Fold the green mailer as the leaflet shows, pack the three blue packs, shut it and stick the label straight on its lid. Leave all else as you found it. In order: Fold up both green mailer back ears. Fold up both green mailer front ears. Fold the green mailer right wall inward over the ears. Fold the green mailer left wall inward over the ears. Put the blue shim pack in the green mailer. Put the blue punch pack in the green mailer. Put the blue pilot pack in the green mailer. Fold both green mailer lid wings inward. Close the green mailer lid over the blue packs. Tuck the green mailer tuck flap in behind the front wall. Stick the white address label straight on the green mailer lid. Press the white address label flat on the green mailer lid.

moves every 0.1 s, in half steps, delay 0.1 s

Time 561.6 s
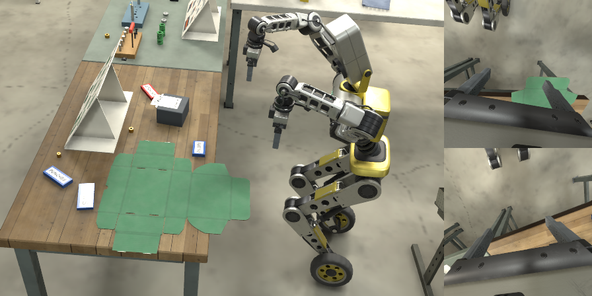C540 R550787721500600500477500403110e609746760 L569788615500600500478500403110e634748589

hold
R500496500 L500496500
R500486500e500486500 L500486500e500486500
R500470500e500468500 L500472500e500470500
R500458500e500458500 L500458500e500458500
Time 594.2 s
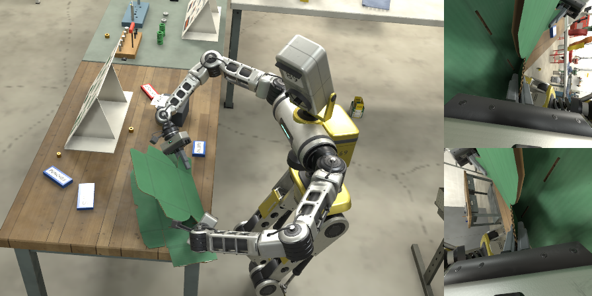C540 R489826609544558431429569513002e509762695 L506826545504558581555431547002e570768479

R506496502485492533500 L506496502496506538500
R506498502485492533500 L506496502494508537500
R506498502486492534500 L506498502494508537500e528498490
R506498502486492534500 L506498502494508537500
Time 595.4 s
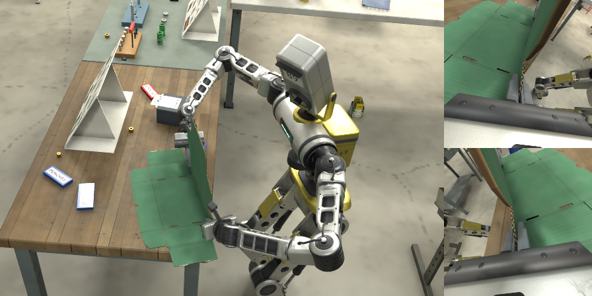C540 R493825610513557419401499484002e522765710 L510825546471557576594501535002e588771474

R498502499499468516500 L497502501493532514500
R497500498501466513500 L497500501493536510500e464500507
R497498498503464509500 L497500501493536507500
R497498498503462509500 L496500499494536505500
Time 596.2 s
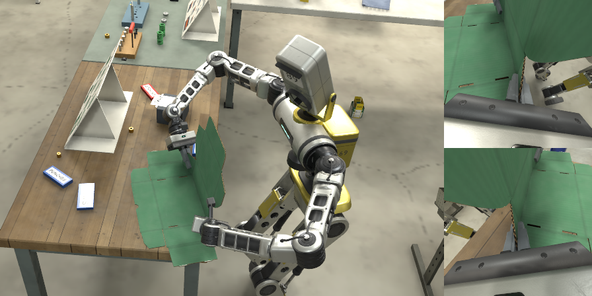C540 R492825609543563435426483434002e511766698 L509824546504563578597517481002e572772478

R498498496507464505500 L496500502492538502500
R498500496508464503500 L495500504491538499500
R498500496508462503500 L493498503491536499500
R497500493508462503500 L495500504491536499500e446492533
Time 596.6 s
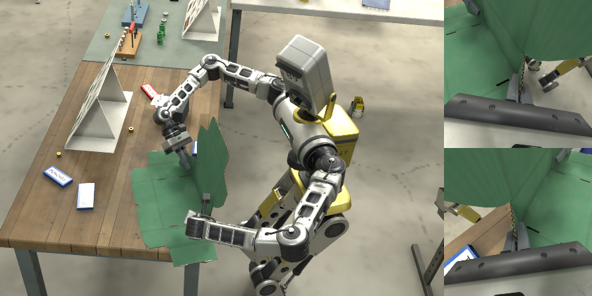C540 R491824609555567450445484418002e504765687 L508824546523567571589516457002e561771484

R497500493508464503500 L496500502492536497500
R499500494508464503500 L495500504492536497500
R499500494508464503500 L497502505492536497500
R499500494508464503500 L497500505492538497500
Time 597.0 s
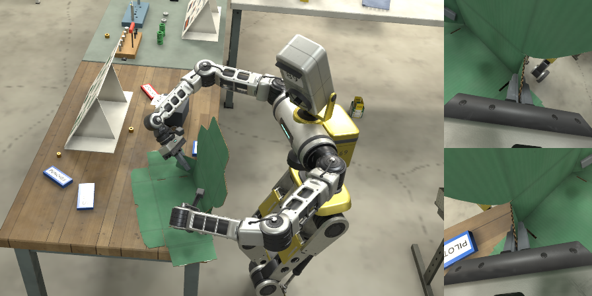C540 R491824608565570471470488405002e499765675 L507824547541570558574512433002e550770492

R499500494508464503500 L497500505492536497500
R499500494508464503500e490492440 L498500506492536497500
R502500494508464503500 L499502504492536497500
R502500494508462503500 L498500506492538497500
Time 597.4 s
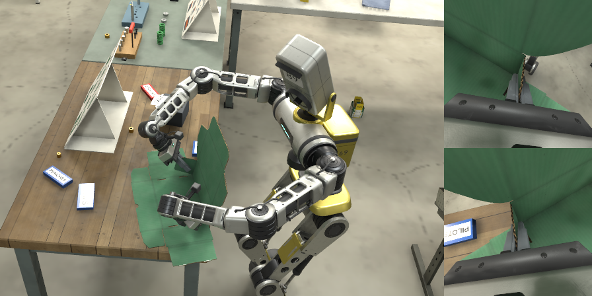C540 R491824607569572494497494400002e497764662 L507824548556573540553506415002e541770502

R499500494508462503500 L498500506492536497500
R499500494508464503500 L498502506492536497500e470490547
R502500494508464503500 L499502504492536497500
R502500494508464503500 L499500504492538497500
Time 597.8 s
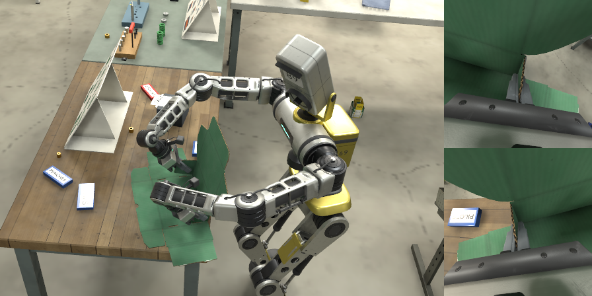C540 R491824605565573520528501404002e497764650 L506824549566573516524499403002e535768512

R502500494508464503500 L501500506492536497500e476486546
R502500497506466502500 L501500506494534498500
R501500498503478502500 L499500504496522499500
R500500500502494501500 L499502502500506500500
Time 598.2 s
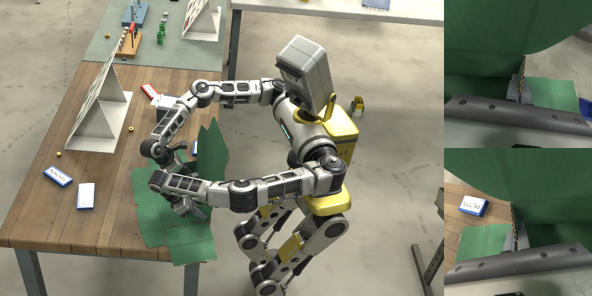C540 R491824605558572537549505413002e498764641 L506824550569573497502495400002e531766520

R500500500497512501500 L501500498503486499500
R499500502494526498500 L501500496504474501500
R498500503492534497500e496496538 L501500496507468500500e515498467
R498500503492534497500 L502500497507468500500
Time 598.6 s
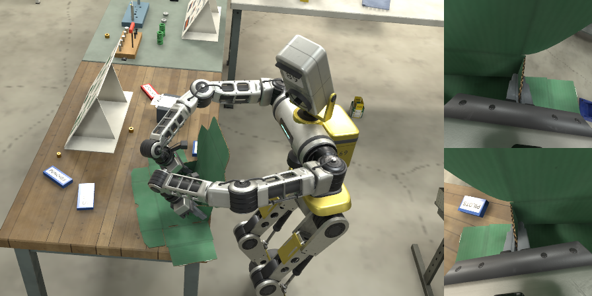C540 R491824605562573528538503408002e497764647 L506824549568573507513497401002e533766515

R498498503494532498500 L502500497508468503500
R499500504494532498510 L501500496508468503510
R499500504492532497506 L501500496506466502506
R499500504492532497509 L501500496506466502514
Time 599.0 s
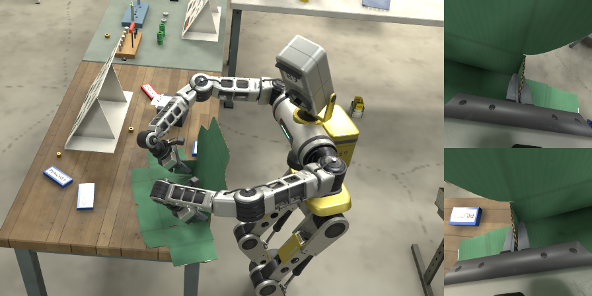C540 R491824606568573508515498401012e497764657 L506824548562573527537502407010e538766507

R499500504494532498500 L502500497509468501500
R501500506494532498521 L502500497509468501529
R501500506494534498500 L502500497506468502500
R495496507494532498500 L498496492506470502500
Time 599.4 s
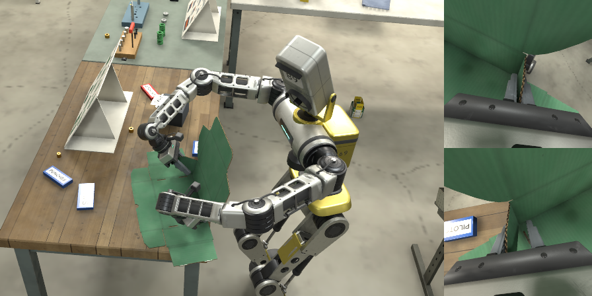C540 R491824607568572486487492401036e498764668 L507824547551572547561508421021e545767498

R475474512494520498500 L485472475504478501500
R452448518497510501500e502494508 L468448459502488501500e501474498
R439434522500506500500e499472487 L459434450
R443440524500504500500e497468479 L462440452500498500500
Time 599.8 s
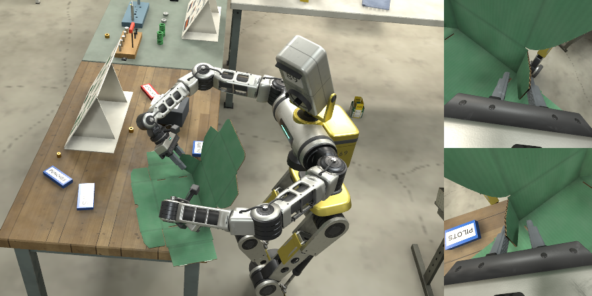C540 R484817610566571477477490403036e499762671 L502816541545571554569510428036e546763496

R464462514 L477462470
R488488504
L500500500500500500500
hold
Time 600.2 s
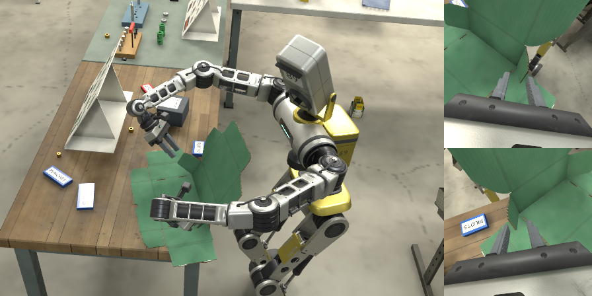C540 R478810612566571476476490404036e498759668 L498810536545571554569510429036e545762498

R500500500
hold
B504500500
B517500500
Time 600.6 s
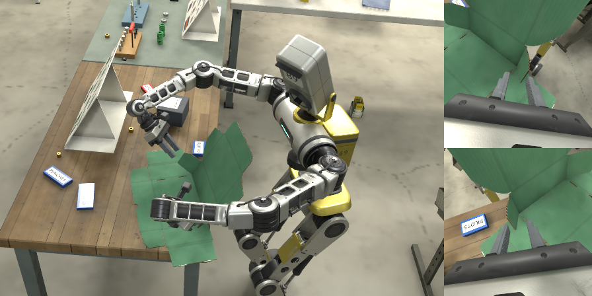C540 R477810612566571476476490404036e498759668 L498810536545571554570510429036e544762497

L498500499 B533500500
B544500500
B546500500
B537500500
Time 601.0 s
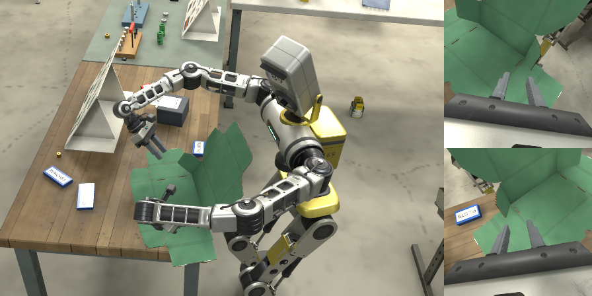C540 R461810608566571476476490404036e482759664 L482810532545571554570510429036e529762493

B521500500
hold
hold
hold
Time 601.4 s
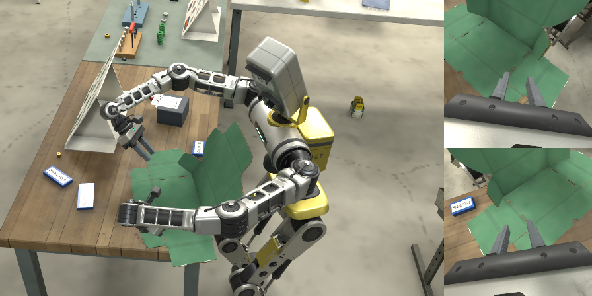C540 R456810606566571476476490403036e477759662 L477810530545571554570510429036e523762492

hold
hold
hold
R503494509519530515503 L506494495476470503503
R504490519537562530504 L513490487452438506505
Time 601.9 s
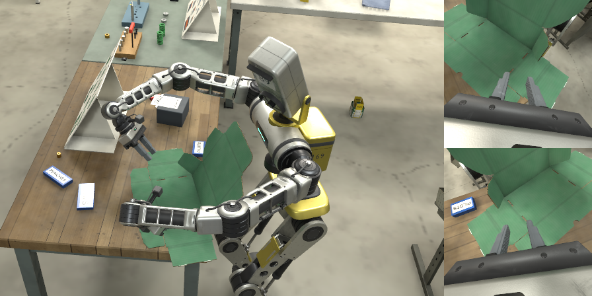C540 R456810607561575475469494405039e478757666 L477810530540575553575506434038e526760489

R508482527545576538500 L521482483441426508500
R508484527545576538503 L518484481441426508500
R501488527546576536500e539426539 L512486479441424508500e552432484
R499488526544576535500 L512488479444424508505e533432501
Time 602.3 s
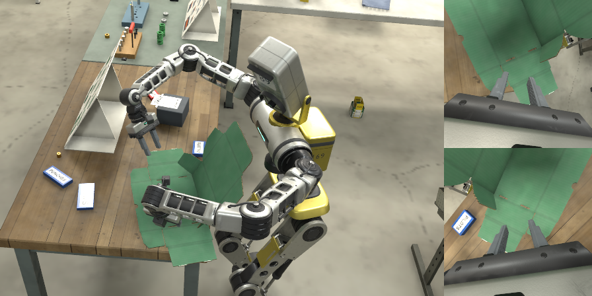C540 R458807612528593478428506431043e487742681 L481807526514593533597494477041e540746481

R497492522542578531500 L508494481449422504500
R494500515536580525506e506468480 L501502484457420502503
R486512503522588510500 L488512492475414498500
R480522491507594500503e483514479 L477522499493406495504
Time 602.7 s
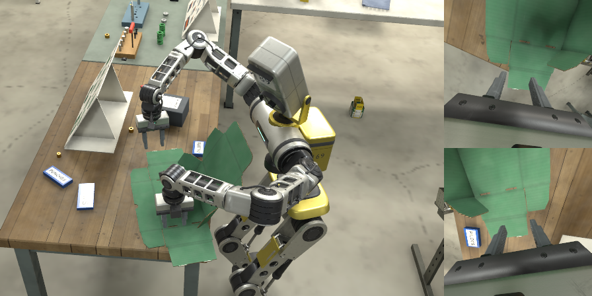C540 R457806616501600498401501484049e489734678 L482806523500600502594499535049e541736484

R472532481499596497500e478522475 L467534502502404497500
R468540476498596496504e478518468 L461540505504404498503
R466542472498596496500e479518464 L457540507504404498500e465524515
R466540472497594498503e478528468 L457540507504404498504
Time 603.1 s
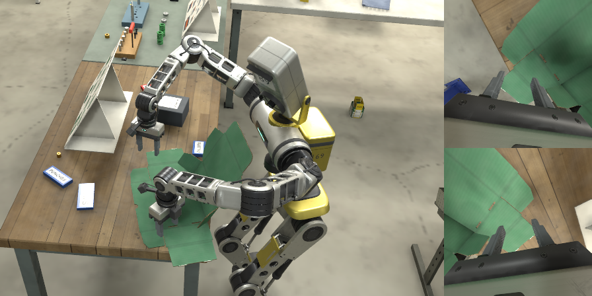C540 R451814612502600497415503552056e484738672 L474813523501600503548497588056e533739489

R468540473497594498500e480528469 L458542505504406498500
R468542476498590496500 L462542506503410499500e470522519
R476542481498566499500 L472542505503436499500e478526511
R488542489500536500500 L483542503501466498500
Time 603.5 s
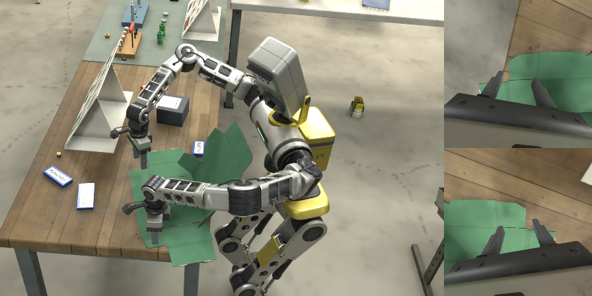C540 R444823607502600494465506593059e481744665 L466822525499600506484494599060e527744492

R495540497e491528496 L493540500500486500500
R498536499e491536503 L497538501
R500524500500500500500 L500524500
R500508500
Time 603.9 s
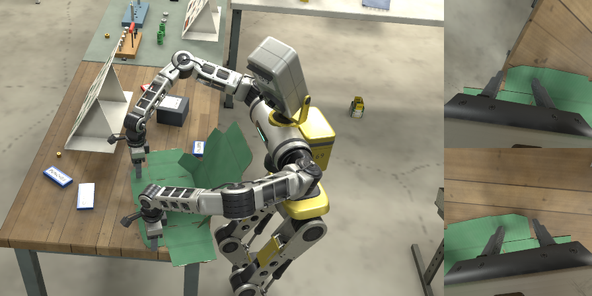C540 R443831606502600495474506596059e479749664 L464830525499600506474494596060e525747493

hold
hold
R502502489 L498506511
R505500482 L495502518
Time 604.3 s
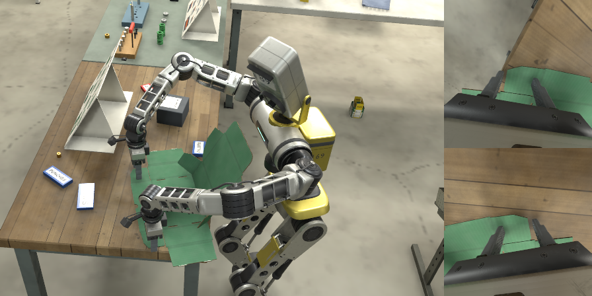C540 R443831605501600495474505596059e479749664 L464830525499600505474495596061e525747494

R505490482 L495494518
R503478492 L497482512
R503464488497500501500 L497466515
R505458482 L496456519
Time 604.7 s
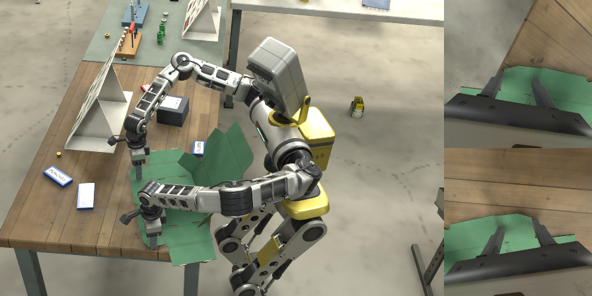C540 R443826603501600496475505597060e479747663 L463826527499600504474496596061e524746495

R508454474 L495454525
R509458472495498497500 L494458527506502499500
R507474493494498484500 L500474510514502490500
R502492518491498470500 L510490485522504481500
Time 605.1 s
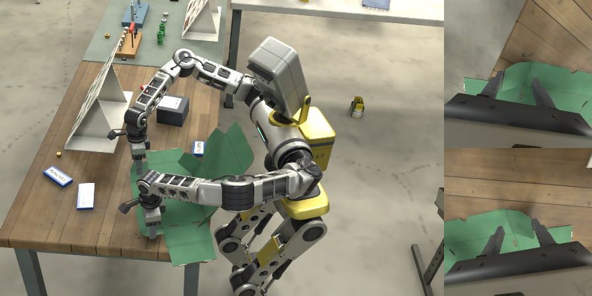C540 R445819600505600494474507596059e480745662 L463819530502600508474493596060e524743496

R497502532490496464500 L515500471527504475500
R500502529490494464500 L517502475525506474500
R503508521492494466500 L514510483524506473500
R505516513495494465500 L511516491524506473500
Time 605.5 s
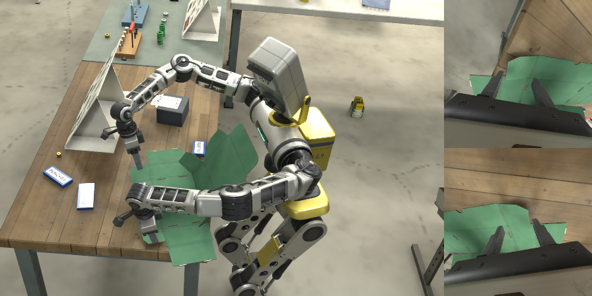C540 R445819606531594488475520595059e478753662 L466820525521594525475480595060e523751495

R508520506495492465500 L509520497524508473500
R508520503495492465500 L509520501522510471500
R508522496495490465500 L506522509521510473500
R510522492495490468500 L504524512520510475500
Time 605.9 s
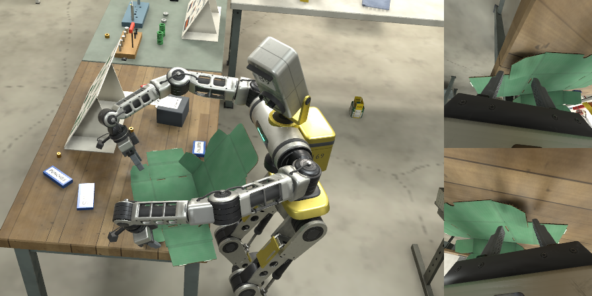C540 R446824607555582487476531592059e476763651 L468824525542582538476470592060e515763503

R507516493496494481500 L504516508513506485500
hold
hold
R500500500502500501500
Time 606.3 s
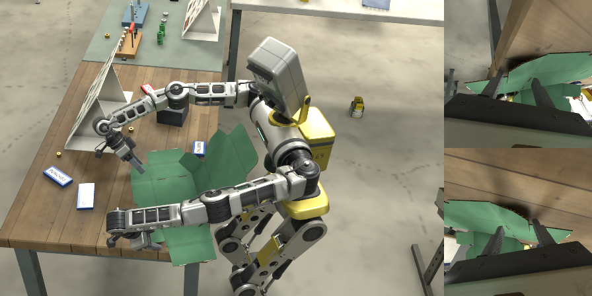C540 R447826606563577487476535591059e476768645 L469826526548577542476466591060e512768509

R500500500 L497500501
R504500491 L498500511
R506500485 L498500521
R505496486500498500500 L498496518
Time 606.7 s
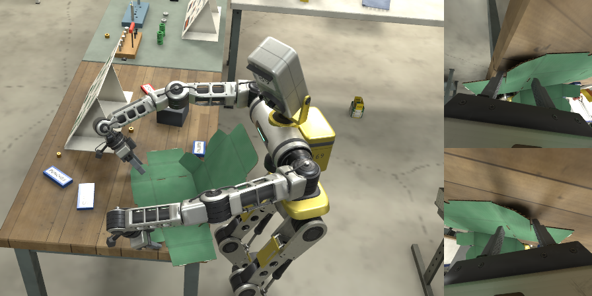C540 R448826604562577488476534591059e476768644 L468826529548577541476466591060e512768509

R503490492 L499490509
R503482492 L499482509
R502476489 L498476511
R503468485 L496468517
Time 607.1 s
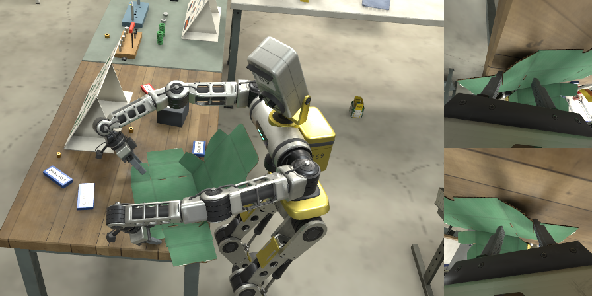C540 R448822603563577488475534591059e476766644 L468822530548577541476466591060e512766509

R505470479500500500483 L494470520501500498482
R509494470 L492494529
R511526466498500499477 L491526535502498501477
R508548474 L494548527
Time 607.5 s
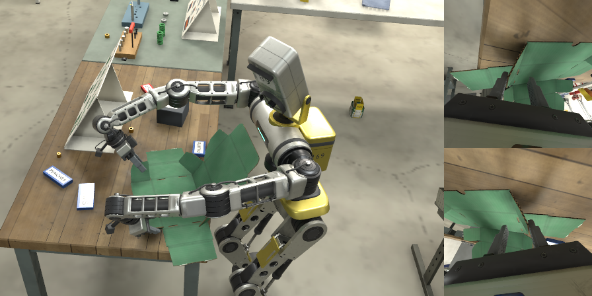C540 R450822596563577488475534591020e476766641 L466822537548577542476466591020e511766512

R502544494 L498544506500500500500
R502526501 L501526498
hold
R500502500
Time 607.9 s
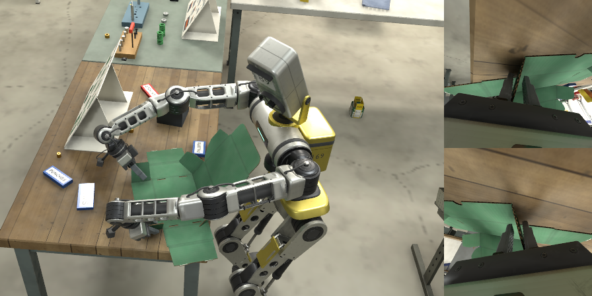C540 R450827596563577488475535591020e476769639 L466827537548577542476466591020e510769513

hold
hold
R500500500502500501480 L500500500500500500480
hold
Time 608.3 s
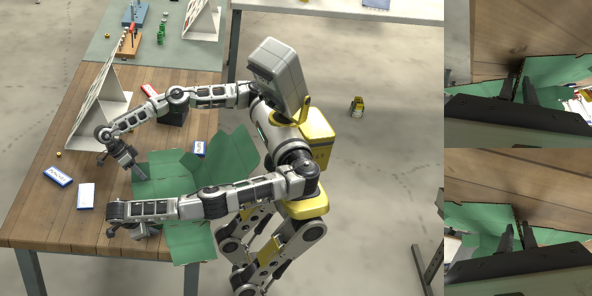C540 R450827596563577488475534591008e476769639 L466827537548577542476466591015e510769513

R500500500500500500500
hold
R500500500497500501500 L500500500501500503500
R501500503486500510500 L501498498507500514500
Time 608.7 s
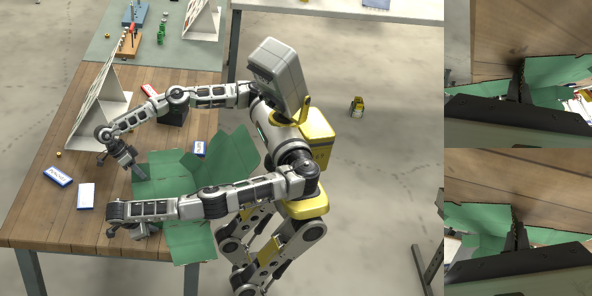C540 R450827596562577487475535590002e476769640 L466827537548577542476465591002e511769512

R502496504475498519500 L501496498514502529500
R502496504468496522500 L504496498515502535500
R503496502468496522500e505476581 L504494498514502536500e547472431
R503496502470494523500 L504494498514504536500
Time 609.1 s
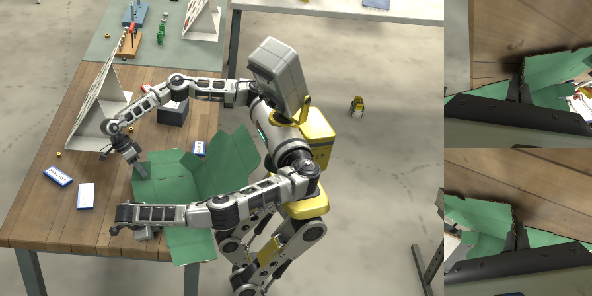C540 R451826597551581472468549581002e476764658 L467826537530581550487451586002e519764497

R503496502470494523500 L504494498514506536500
R503498502470492523500 L504496498514508536500
R503498502470490523500 L504496498514508536500
R505500503470490523500 L504498498514510536500
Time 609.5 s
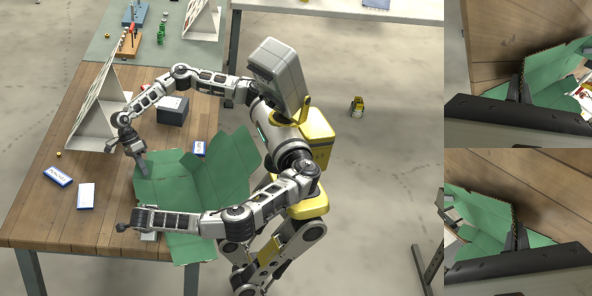C540 R451825598540580456454559566002e479764671 L468825536512581558506441581002e529763486

R505500503470490523500 L504498498512512535500
R503500502473488522500 L504498498512512535500
R502500504474486524500 L504498498512512535500
R502500504474486524500 L503498499510514536500
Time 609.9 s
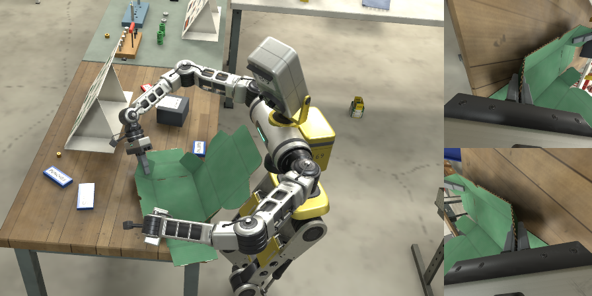C540 R452825598531576443438562548002e483767681 L469825536498576566529438573002e537766480

R502500504474484524500 L503498499510514536500
R503500502474482524500 L504498498508516534500
R503502502476482525500 L504500498508518534500
R503502502478482526500 L504500498508518534500
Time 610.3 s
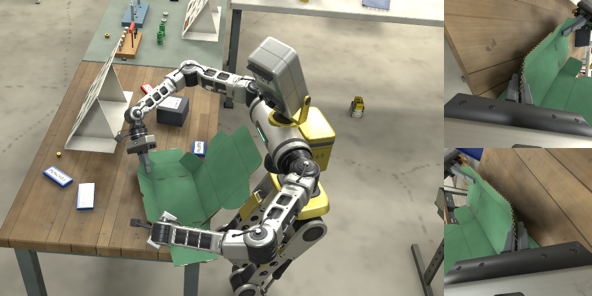C540 R453825599526569432423557528002e487771687 L470825536489569571552443563002e544770476

R503502502479480524500 L504500498506520533500
R503500502479480524500 L504500498505520532500
R503502502480478525500 L504500498505520532500
R503500502482478526500 L504500498502522533500
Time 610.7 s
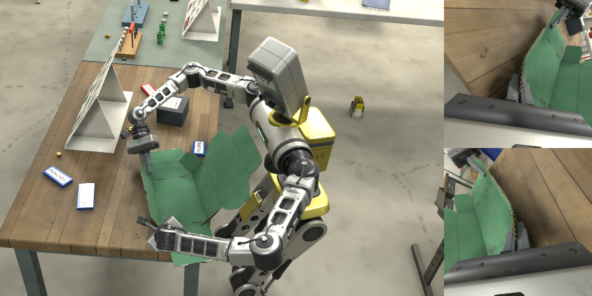C540 R454825599525562426411544507002e489775690 L471824536484563576573456551002e547774474

R503500502482478526500 L503500499502522533500
R503502502484476528500 L503500499500522532500
R503500502485476529500 L503500499500524532500
R504500501486476527500 L503500499497524532500e503504499
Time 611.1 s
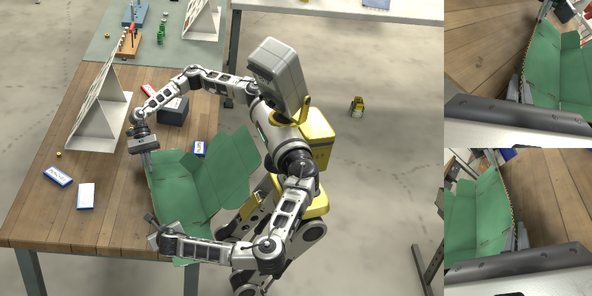C540 R454824599526558423404526487002e490778692 L472824536484558580589474537002e549777474

R504500501488476528500 L503500499496522531500
R503500499489478531500 L504500498495520533500
R504502501490480532500e506496509 L504500501492520533500
R503500502491484535500 L504500501491516535500
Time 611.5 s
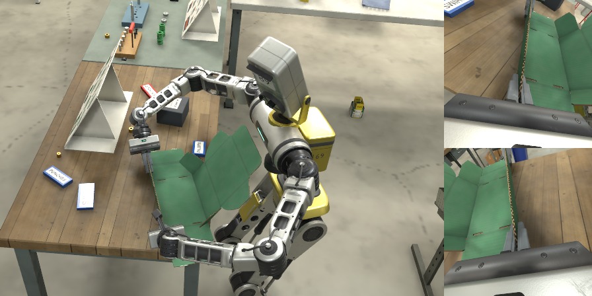C540 R455824599526557422404502470002e491779692 L472824536483558580597498523002e550778474

R505500503492486536500 L504500501491514535500
R506502502492488536500 L506500502488512535500
R506502502492488536500 L506500502488512535500
R506502502494488537500 L507502500486512534500
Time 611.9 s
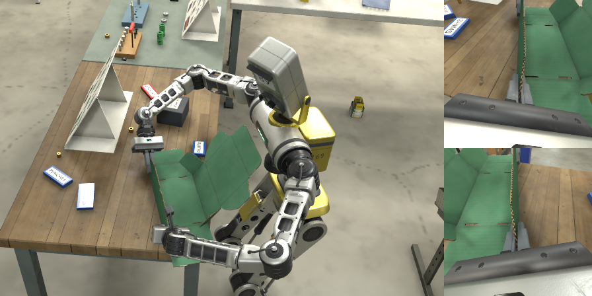C540 R456824600518558420411476462002e494779696 L474824536475558577596524513002e555779472

R506502502494488537500 L506502502486512534500
R505502503494490537500 L506502502485510536500
R506502502496490538500 L506502502484510535500
R506502502497490537500 L506502502484510535500
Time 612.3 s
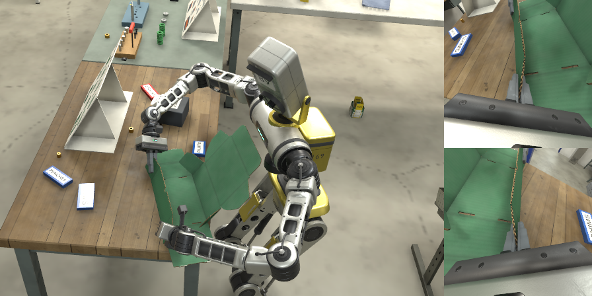C540 R458825600508558419424451457002e498780700 L475825537466558574587549501002e560779471

R506504502497492537500 L506502502485508533500
R504504501497492537500 L506502502482508534500
R504504501499492538500 L506504502482508534500
R503504502500492539500 L504504501482508534500e518492495
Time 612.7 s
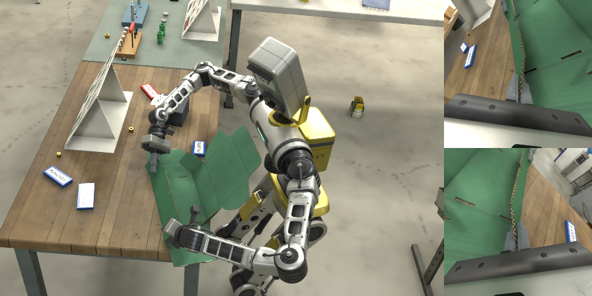C540 R459825600497557418443431454002e501780703 L476825537456557569572569489002e565779469

R503506502500494536500 L504504501483506529500
R503502502500496522500 L502502501488504518500
R502502501
hold
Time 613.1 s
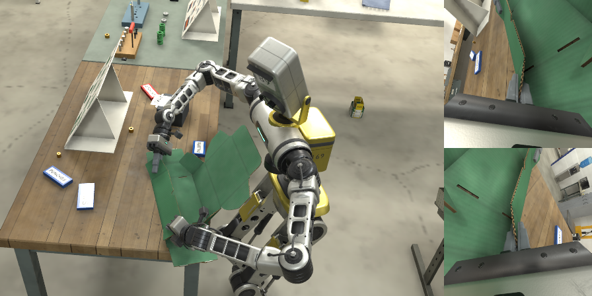C540 R460826601491556418457423453002e503780705 L477826537451556566561577481002e567778469

hold
R497500501500504486500 L497498498506496487500
R496498499503506471500 L495498497514494473500
R494498498506506463500 L493496495515494467500
R492496497506506463500e477494480 L493496495515492467500
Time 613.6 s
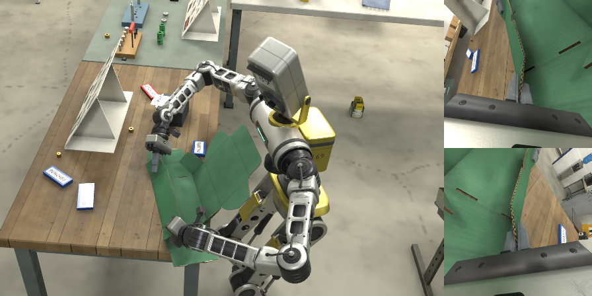C540 R459825600497558418445431453002e501780703 L476825537456558569571569487002e564778469

R493498500504508462500e479492481 L494496498515492467500
R493498500506508463500 L494498498514492466500
R493498500506508463500 L494498498514492466500
R493498500506508463500 L492498497514492466500
